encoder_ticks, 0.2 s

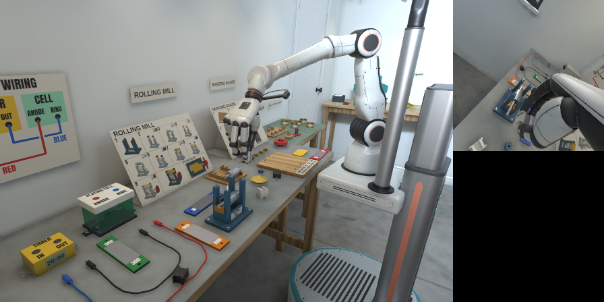R joints -51 8 105 27 54 -86, 321 513 194, -1 4 -100, -15 99 4, 22, tips 21 44 177, 34 86 179, 9 88 178, -14 60 79, -31 60 72. Torso joints 498. Base. Camera -262 1239 527, 64 -69 -33, -73 -68 0
1471,2139,3241,2351,2665,1071,22,21,44,177,34,86,179,9,88,178,-14,60,79,-31,60,72,498,0,0,2048

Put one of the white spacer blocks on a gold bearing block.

1414,2179,3190,2348,2625,1144,7,24,57,173,33,79,176,9,83,176,-15,61,79,-31,60,72,498,0,0,2048
